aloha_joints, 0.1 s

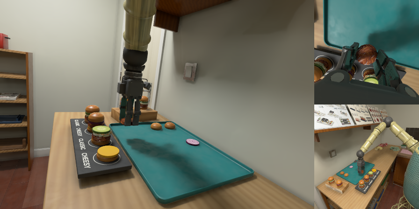R joints 130 12 41 109 -55 -48 69, 667 16 91, 1 0 -100, -6 -100 0, 52. Torso joints 672. Base. Camera 415 -539 285, 54 81 -21, 84 -53 14
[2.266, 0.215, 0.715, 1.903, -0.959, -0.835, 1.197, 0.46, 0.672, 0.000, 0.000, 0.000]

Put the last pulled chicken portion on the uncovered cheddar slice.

[2.338, 0.285, 0.699, 1.998, -0.960, -0.847, 1.192, 0.43, 0.672, 0.000, 0.000, 0.000]
